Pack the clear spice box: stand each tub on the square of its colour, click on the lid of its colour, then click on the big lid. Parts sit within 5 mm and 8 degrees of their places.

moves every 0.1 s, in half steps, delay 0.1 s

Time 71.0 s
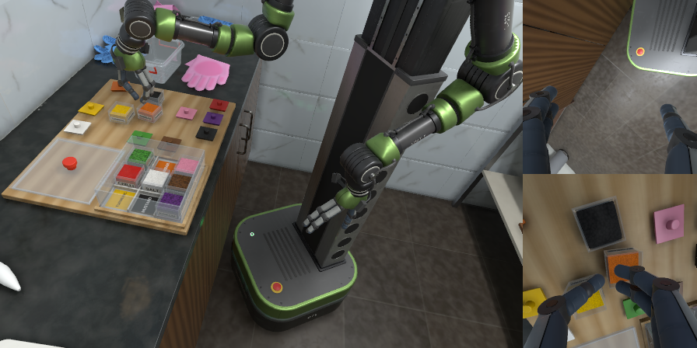C544 R428645465515599496594484469012t500485646i512514646m488514646e517601488 L570684388465593485585538536126t500575645i512426647m488426647e639577420

R502500498
hold
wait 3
R502516502
R502532502t500504500i500496500m500496500
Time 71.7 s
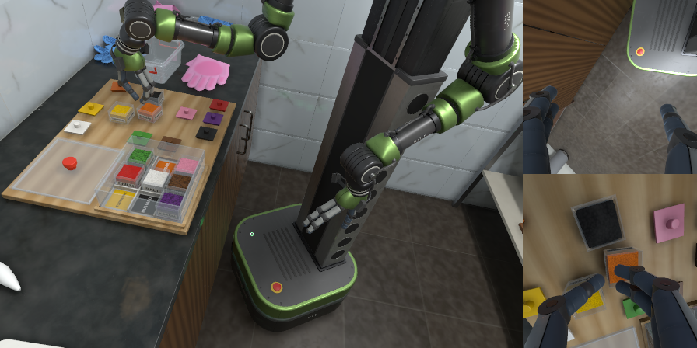C544 R428645464515599496594484469012t500485646i512514646m488514646e517601488 L570684388465593485585538536126t500575645i512426647m488426647e639577420

R502536502t500505500i500495500
R500526500t500505500m500496500
R500514500t500505500i500495500m500495500
Rt500505500i500495500
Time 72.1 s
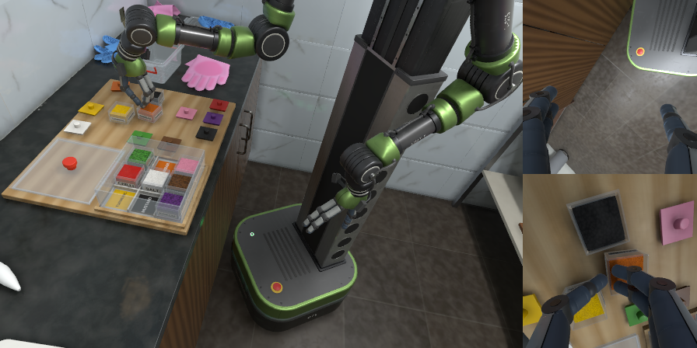C544 R428650464515599496594484469004t500489646i512510647m488511646e518601488 L570684388465593485585538536126t500575645i512426647m488426647e639577420

Rt500505500i500495500m500495500
Rt500501500i500495500m500495500
Rt500506497i500495498m500496498
Rt500512494i500491496m500492496
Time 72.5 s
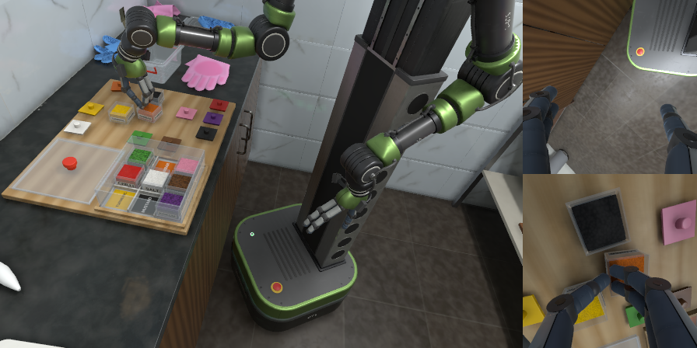C544 R428650464515599495594484469000t500492646i512508647m488507647e518601488 L570684388465593485585538536126t500575645i512426647m488426647e639577420

R500500502t500517491i500488494m500489494
R502494500
R506482489m500488495
R513468469498498502500i500488494
R525454443501494504500
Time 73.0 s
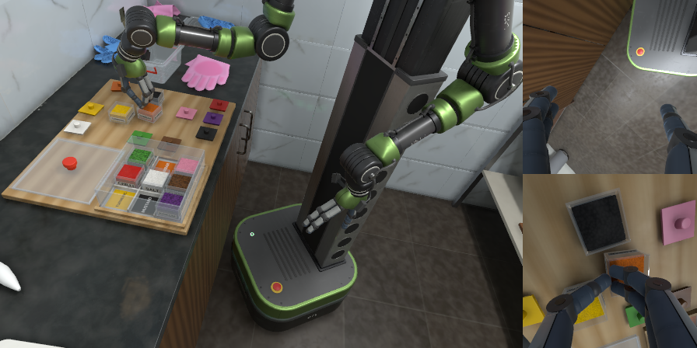C544 R429649464515599496594484469000t500493645i512507646m488507646e518601488 L570684388466593485585538536126t500575645i512426647m488426647e639577420

R537442417501492504500
R543434397501490506500
R549432384501490506500
R550436378501490506500
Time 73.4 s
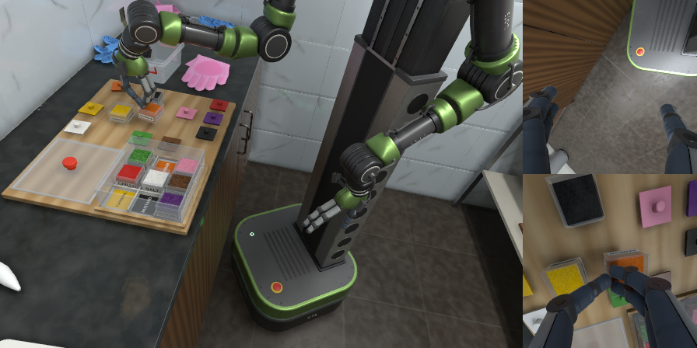C544 R434640450512599497596487473000t500493645i512507646m488507646e519601485 L570684388466593485585538536126t500575645i512426647m488426647e639577420

R554442375501490504500
R555450373501490504500
R555456371501490504500
R554468373501492504500
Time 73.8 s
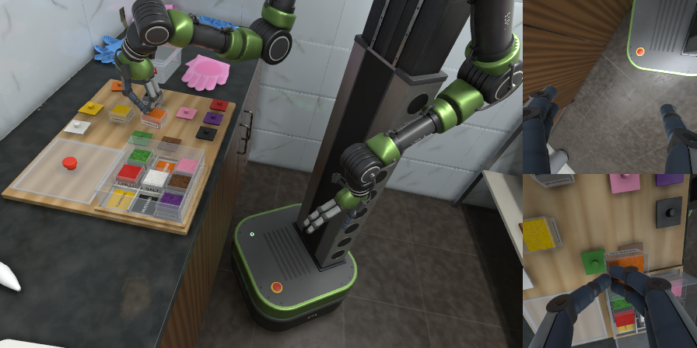C544 R442631430509600498597491479000t500493645i512507646m488507646e518599478 L570684388466593485585538536126t500575645i512426647m488426647e639577420

R551482382501492504500
R542496404
R531508430498494502500
R519512458
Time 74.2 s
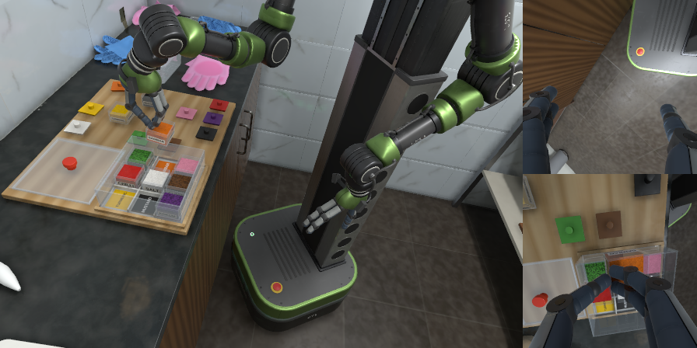C544 R449628413507600499598493482000t500493645i512507646m488507646e517598472 L570684388465593485585538536126t500575645i512426647m488426647e639577420

R508510478
R505504493
hold
hold
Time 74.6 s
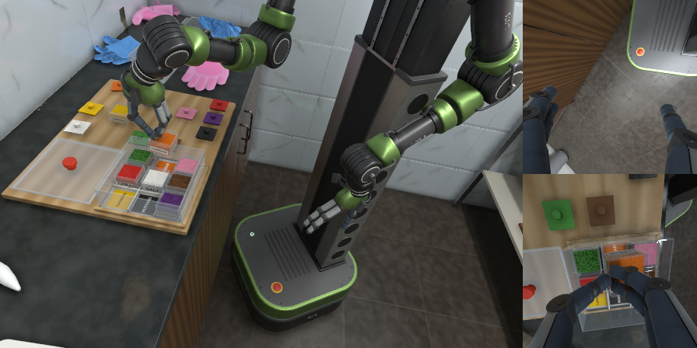C544 R451630407506600499599493484000t500493645i512507646m488507646e517597470 L570684388465593485585538536126t500575645i512426647m488426647e639577420

hold
R500526502
R498552502
R499576504
R500578502
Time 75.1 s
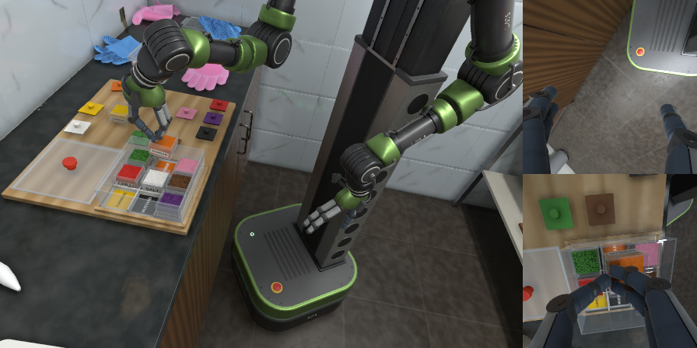C544 R451635407507600499599493484000t500493645i512507646m488507646e518598471 L570684388465593485585538536126t500575645i512426647m488426647e639577420

R502570502
R502554502
R502536502
R500520502t500511495i500491496m500491496
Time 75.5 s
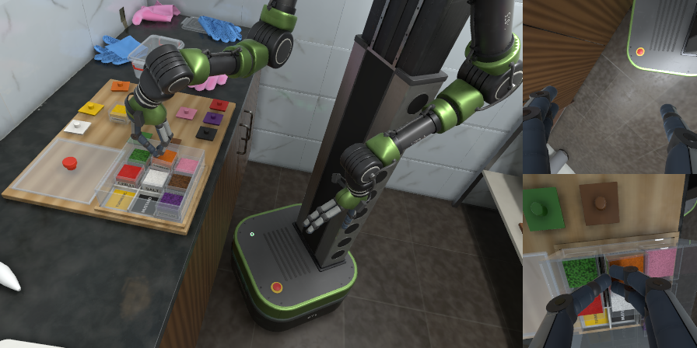C544 R451646407507600499599493484000t500493645i512507646m488507646e519598472 L570684388465593485585538536126t500575645i512426647m488426647e639577420

R502508502t500504499i500497499m500497499
R504498501t500499500i500501500m500501500
R506492501t500498500i500502500m500502500
R508490499t500497500i500503500m500503500
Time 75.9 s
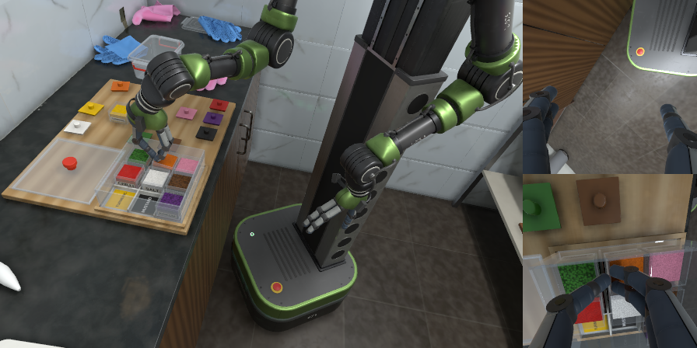C544 R452647407507600499598493484000t500492646i512508647m488509647e519599472 L570684388465593485585538536126t500575645i512426647m488426647e639577420

Rt500496500i500504500m500504500
Rt500494500i500505500m500505500
R502498502
hold
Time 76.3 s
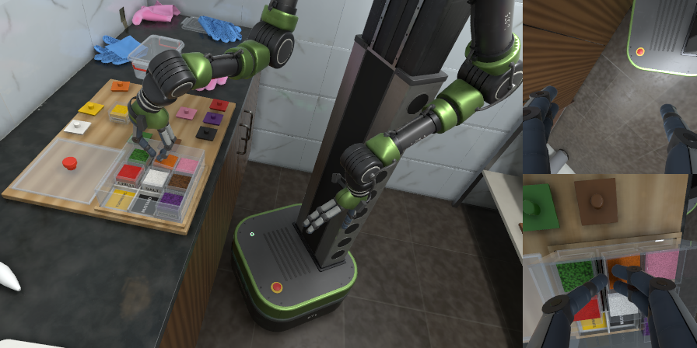C544 R452646407506600499599493484007t500488646i512512647m488512647e519599472 L570684388465593485585538536126t500575645i512426647m488426647e639577420

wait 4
R500500502
hold
hold
R500482502
R499466506
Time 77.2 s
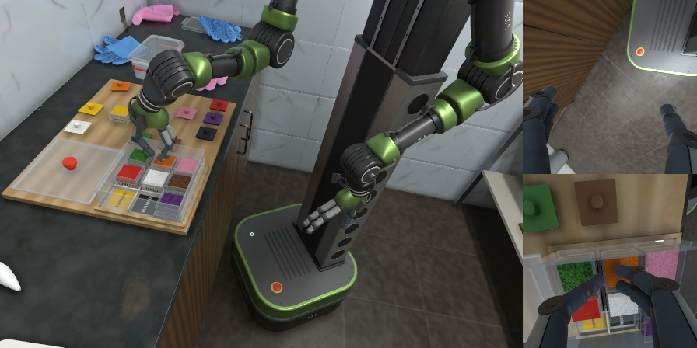C544 R452646407507600499599493484012t500485646i512514647m488514647e519599473 L570684388465593485585538536126t500575645i512426647m488426647e639577420

R488448522500500502500
R473446545501500504500
R453458579501500506500
R435478606501500508500
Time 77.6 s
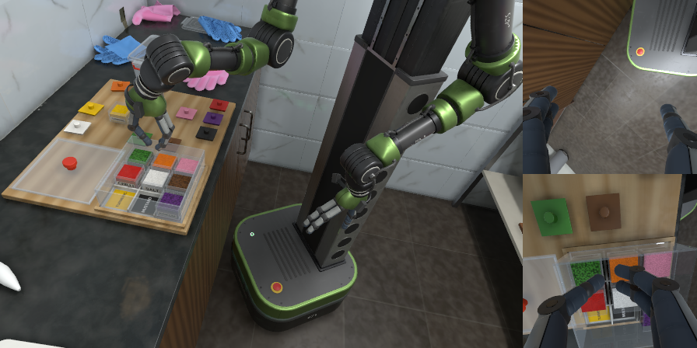C544 R449638413505600499599495484012t500485646i512514647m488514647e519599474 L570684388465593485585538536126t500575645i512426647m488426647e639577420

R424498625502500510500
R421510631502500512500
R421520633504500511500
R423526631504498511500
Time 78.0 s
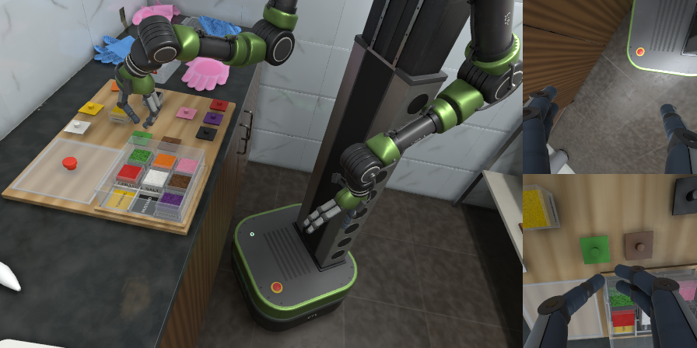C544 R436639433500600499599500484013t500485646i512514647m488514647e521601482 L570684388465593485585538536126t500575645i512426647m488426647e639577420

R427530620502498510500
R435528606502500510500
R449524584501500508500
R464518561
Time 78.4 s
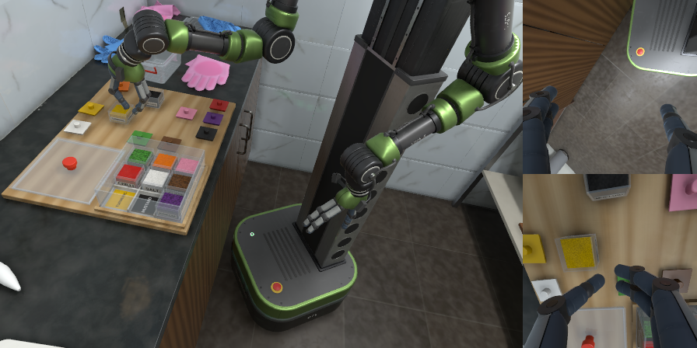C544 R426643450495600500599505485013t500485646i512514647m488514647e521601486 L570684388465593485585538536126t500575645i512426647m488426647e639577420

R480512536501500504500
hold
hold
hold
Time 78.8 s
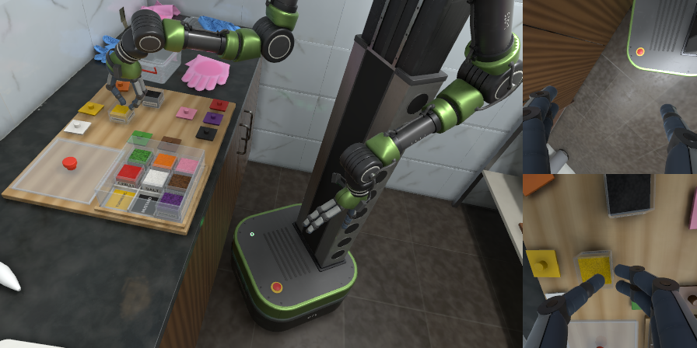C544 R422645456493600501599507485013t500485646i512514647m488514647e521601488 L570684389465593485585538536126t500575645i512426647m488426647e639577420

hold
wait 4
R502516500
R502532498t500504500i500495500m500495500
R502536500t500505500m500494500
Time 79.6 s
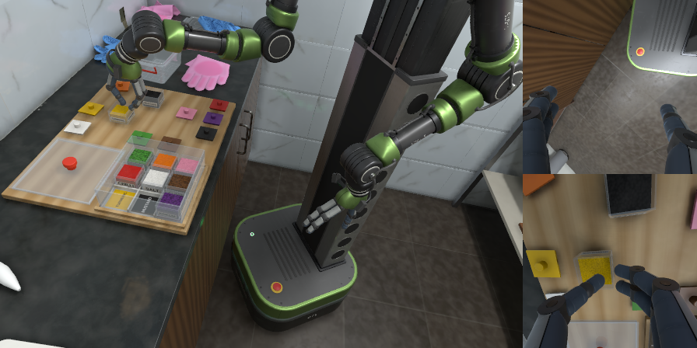C544 R422647456493600501599507485011t500485646i512514647m488514647e521601488 L570684388465593485585538536126t500575645i512426647m488426647e639577420

R500528500t500505500i500495500
Rt500505500i500494500m500494500
Rt500505500i500494500m500494500
R502504500t500501500i500499499m500498499
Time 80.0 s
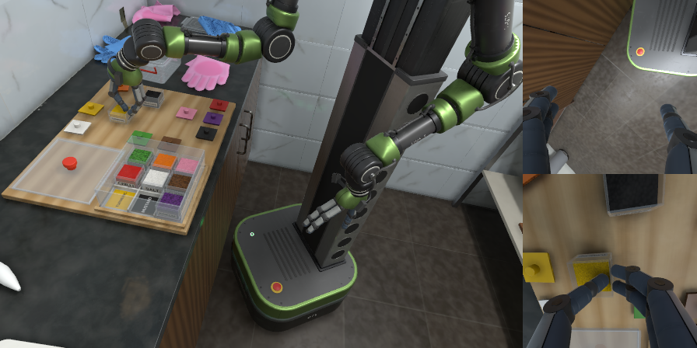C544 R422650456493600501599507485001t500491646i512509648m488509648e522601488 L570684388465593485585538536126t500575645i512426647m488426647e639577420

Rt500505497i500495497m500495497
Rt500511494i500491495m500491495
Rt500515492i500488494m500488494
R500498500t500513494
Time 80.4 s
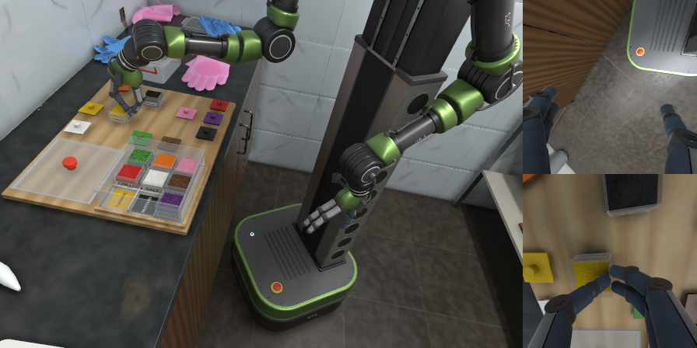C544 R422650456493600501599507485000t500493644i512508646m488508646e522601488 L570684388465593485585538536126t500575645i512426647m488426647e639577420

R502492500t500512494m500488495
R503478493
R505460483
R513444457
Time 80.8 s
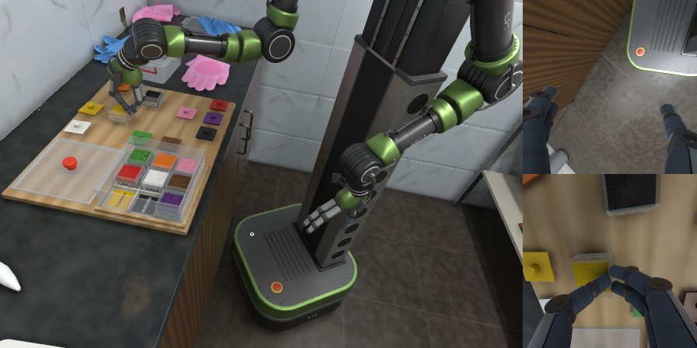C544 R422648455493600501599507485000t500493644i512507646m488507646e521601487 L570684388465593485585538536126t500575645i512426647m488426647e639577420

R520434428
R528436402
R533442383
R535452374
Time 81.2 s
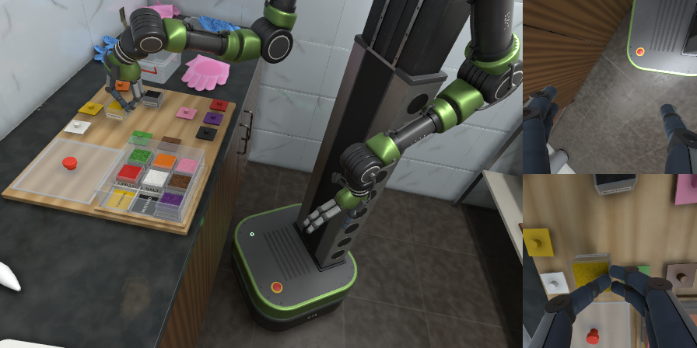C544 R426638441493600501599507485000t500493644i512507646m488507646e519600483 L570684388465593485585538536126t500575645i512426647m488426647e639577420

R537458370
R538464368
R538468366500500498500
R538474366
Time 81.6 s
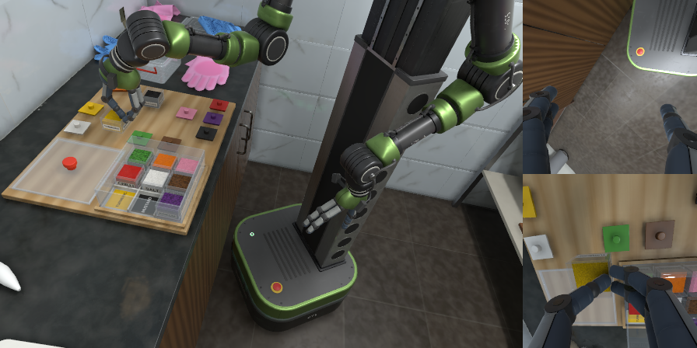C544 R431632420493600501599507485000t500493644i512507646m488507646e514598473 L570684388466593485585538536126t500575645i512426647m488426647e639577420

R538478366
R540484365
R540488363
R537494370
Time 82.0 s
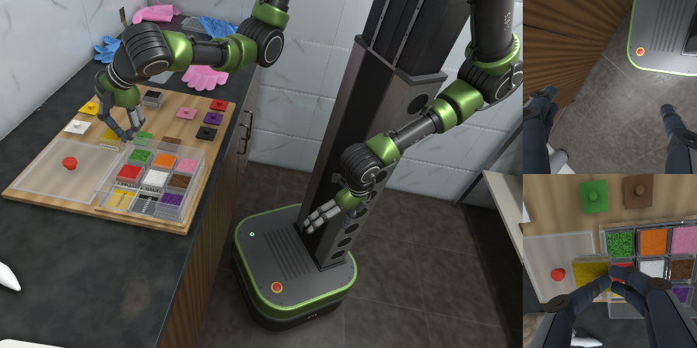C544 R437629400494600501599506485000t500493644i512507646m488507646e511594464 L570684388466593485585538536126t500575645i512426647m488426647e639577420

R535500383
R528508404
R523514431
R513514457
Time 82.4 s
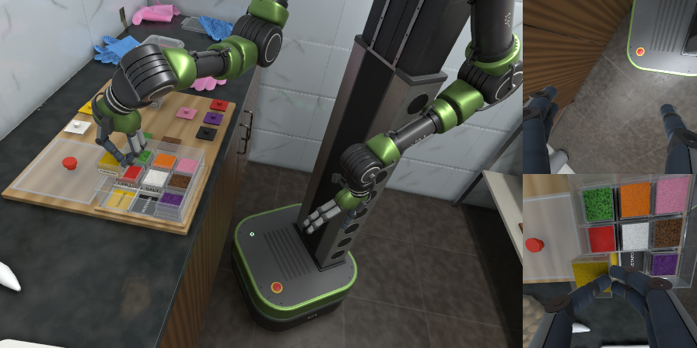C544 R442630380494600502599506485000t500493644i512507646m488507646e508586449 L570684388465593485585538536126t500575645i512426647m488426647e639577420

R507508481
hold
hold
hold
hold
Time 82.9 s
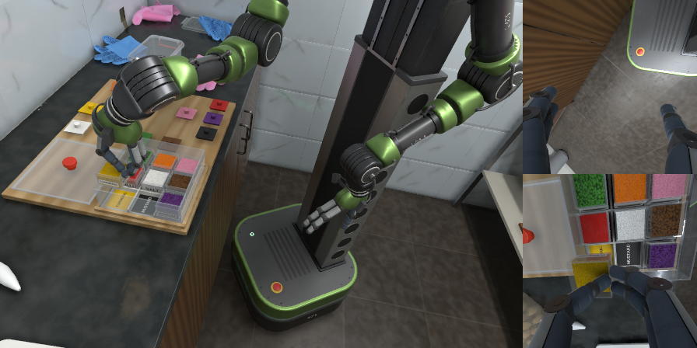C544 R443631377494600501599506485000t500493644i512507646m488507646e508585448 L570684388465593485585538536126t500575645i512426647m488426647e639577420

hold
hold
R501498504
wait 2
R501524504
R501552504500498500500
R501574504
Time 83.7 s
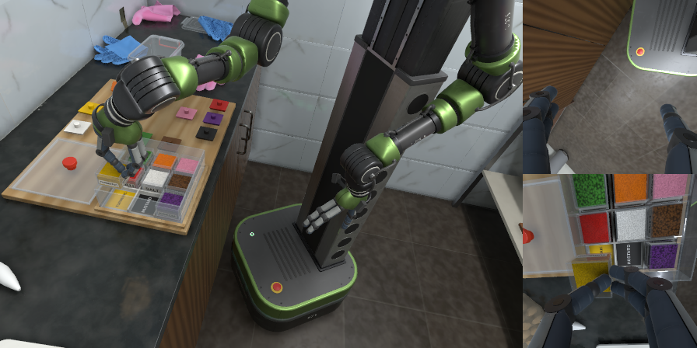C544 R443635377494600501599506485000t500493644i512507646m488507646e508586448 L570684388465593485585538536126t500575645i512426647m488426647e639577420

R502578502
R502568502
R502554502t500509496i500492497m500491496
R500536502t500503499i500497499m500497499
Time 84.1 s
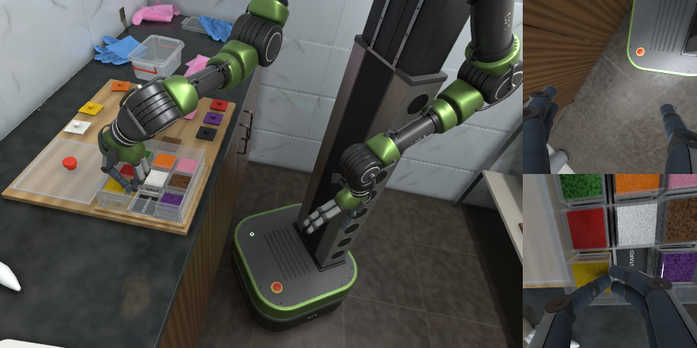C544 R443646377494600501599506486000t500493644i512507646m488507646e508586448 L570684388465593485585538536126t500575645i512426647m488426647e639577420

R500522502t500499500i500501500m500501500
Rt500498500i500502500m500502500
Rt500497500i500503500m500503500
Rt500496500i500504500m500504500
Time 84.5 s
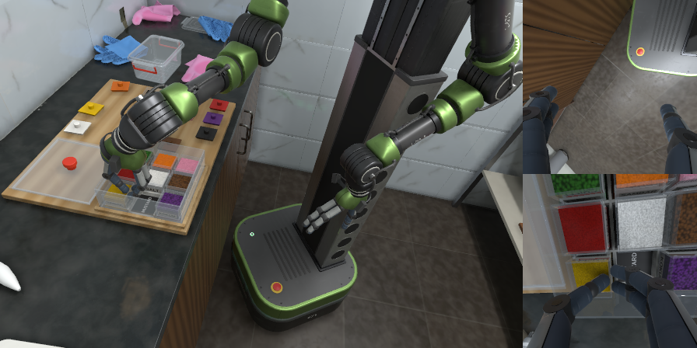C544 R443649377494600501599506486002t500491644i512510646m488509647e508585448 L570684388465593485585538536126t500575645i512426647m488426647e639577420

Rt500496500
hold
Rt500497500
R503490504
R503476504
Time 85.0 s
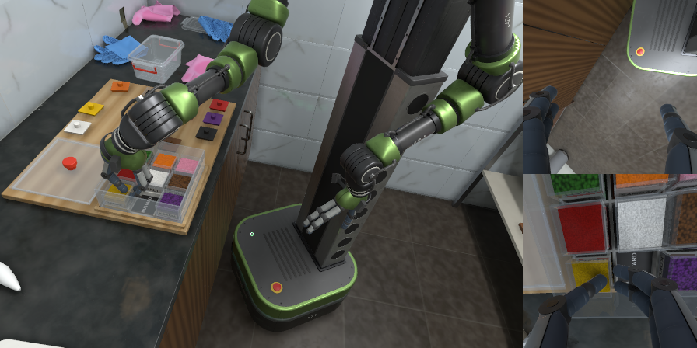C544 R443649377494600501599506486009t500487644i512513646m488512647e508586448 L570684388465593485585538536126t500575645i512426647m488426647e639577420

R499460516m500502500
R495448541499498496500t500500501i500501500
R487448577499498494500t500499501
R483456613499500492500
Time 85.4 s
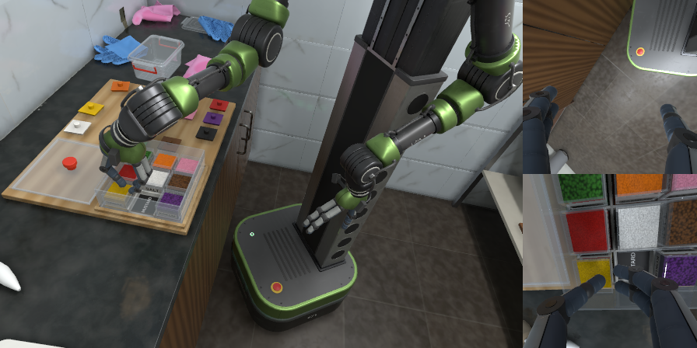C544 R443643381495600501599505486011t500486645i512513646m488514647e509588452 L570684388465593485585538536126t500575645i512426647m488426647e639577420

R478468636499500492500i500501500
R478480646499500492500
R477488650499500492500
R477496650501500492500
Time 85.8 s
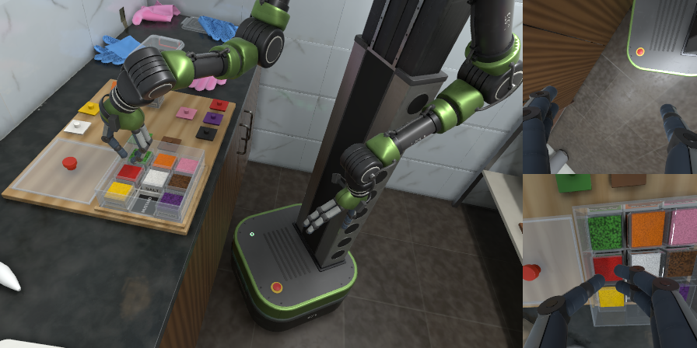C544 R439638402499600500599501486012t500485645i512514646m488514647e512595467 L570684388465593485585538536126t500575645i512426647m488426647e639577420

R477500650501500492500
R477504650501498492500
R477506650499498492500
R477508650499498492500
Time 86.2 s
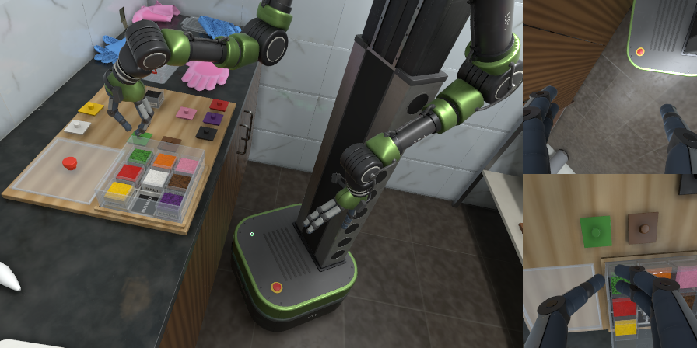C544 R436638423503600499599497486012t500485645i512514646m488514647e515599476 L570684388465593485585538536126t500575645i512426647m488426647e639577420

R478512648500500490500
R478514648500500490500
R476516646501500492500
R476518648501500492500
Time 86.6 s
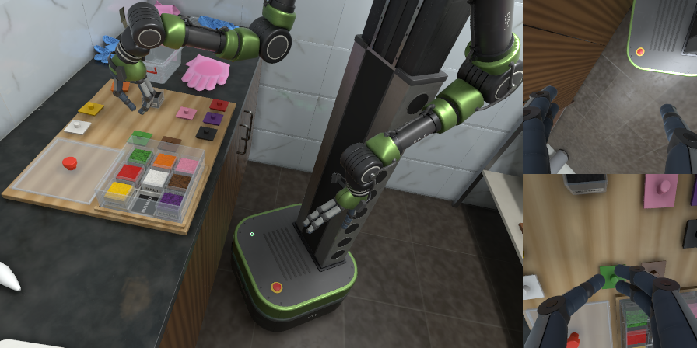C544 R431640450510600498599490487012t500485645i512514646m488514647e519601487 L570684389465593485585538536126t500575645i512426647m488426647e639577420

R477518640501500492500
R481518629
R484516606499498496500
R490512583499498496500
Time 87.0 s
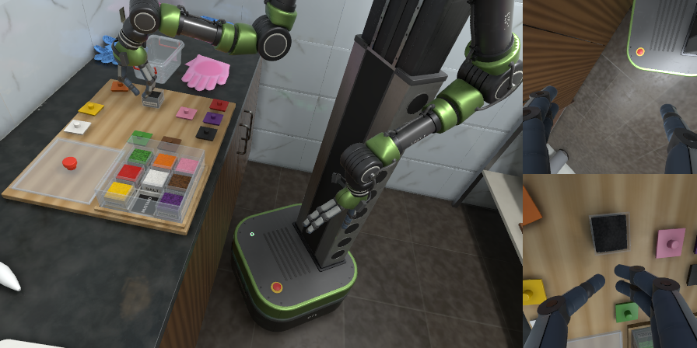C544 R428643472514599498598486487012t500485645i512514646m488514647e520601491 L570684389465593485585538536126t500575645i512426647m488426647e639577420

R493508554
hold
R498500511
hold
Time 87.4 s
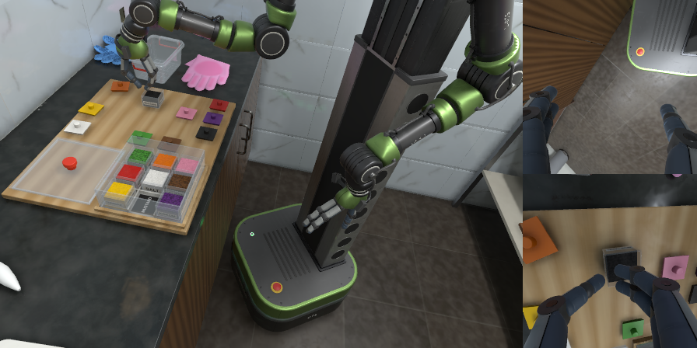C544 R426645481515599498598484488012t500485645i512514646m488514647e519601492 L570684389465593485585538536126t500575645i512426647m488426647e639577420

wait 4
R502500500
R502500498
hold
hold
hold
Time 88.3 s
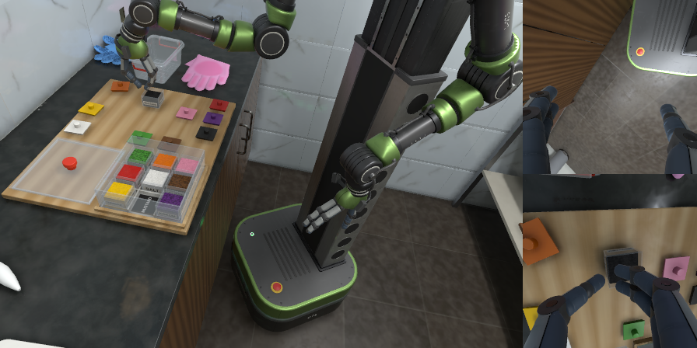C544 R426645481515599498598485488012t500485645i512514646m488514647e519601492 L570684389465593485585538536126t500575645i512426647m488426647e639577420

R502516500
R502532500t500503500i500496500m500495500
R502536500t500504500i500495500
R502528500t500504500m500495500
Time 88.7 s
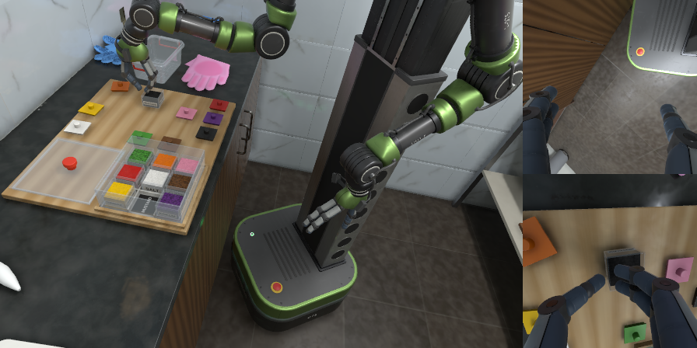C544 R426649481515599498598484488008t500487645i512512647m488511647e520601492 L570684389465593485585538536126t500575645i512426647m488426647e639577420

Rt500504500i500495500m500494500
Rt500504500i500495500m500494500
Rt500504500i500495500
Rt500501500i500498500m500498499
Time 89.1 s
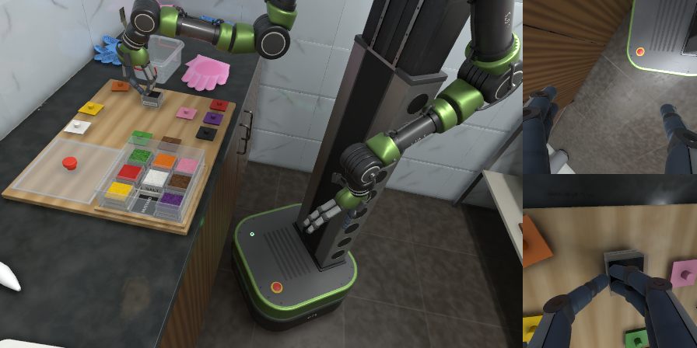C544 R427650481515599498598485488000t500491646i512507647m488507647e520601492 L570684389465593485585538536126t500575645i512426647m488426647e639577420

Rt500506497i500496498m500495497
Rt500511494i500492495m500491495
R500500500t500515492i500488494m500488494
R500492500
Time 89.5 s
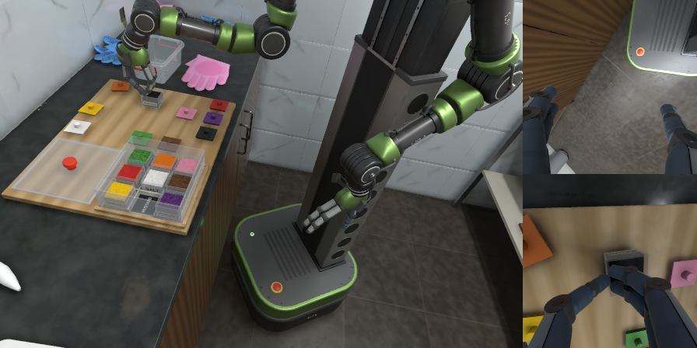C544 R426650481515599498598484488000t500492645i512507646m488507646e520601492 L570684388465593485585538536126t500575645i512426647m488426647e639577420

R503476491
R506458475
R511442445500502502500
R519436410
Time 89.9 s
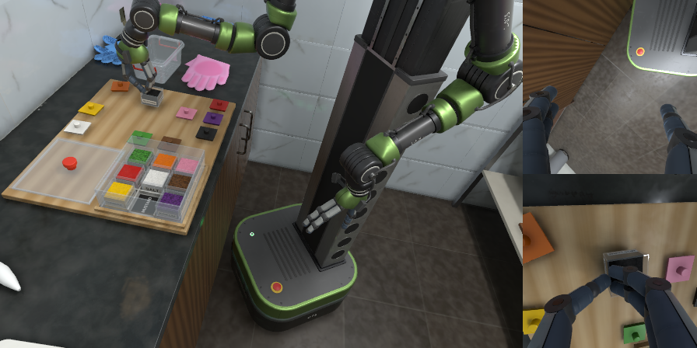C544 R427645478515599498598485488000t500493644i512506646m488506646e520601491 L570684389466593485585538536126t500575645i512426647m488426647e639577420

R524436380501502504500
R529444361
R530452353501502504500
R531458349
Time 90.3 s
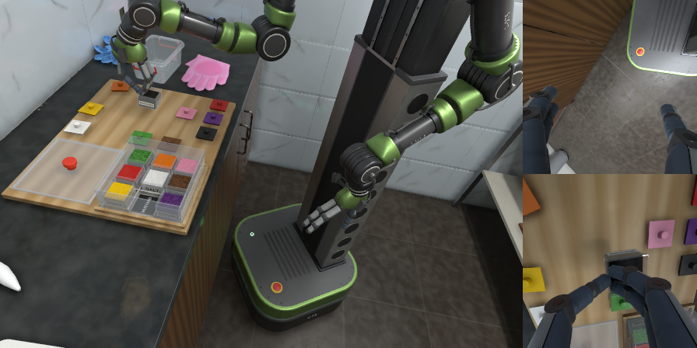C544 R431636457513599499598487487000t500493644i512506646m488506646e518601487 L570684388466593485585538536126t500575645i512426647m488426647e639577420

R531462347
R533468346500500502500
R532472344499500504500
R532476344499502504500
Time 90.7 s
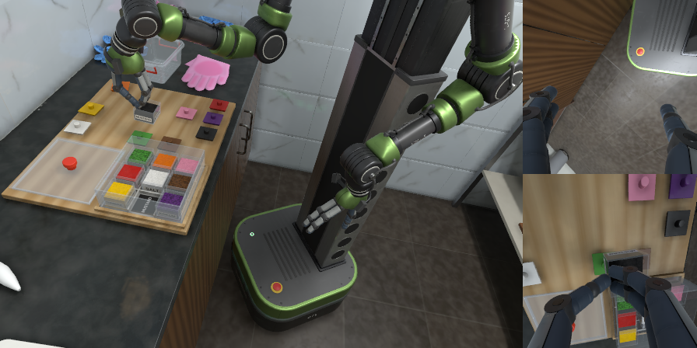C544 R436630432511599499598489486000t500493644i512507646m488506646e514599478 L570684388466593485585538536126t500575645i512426647m488426647e639577420

R532478344499502504500
R532482344
R534486344500502502500
R532492344501502504500
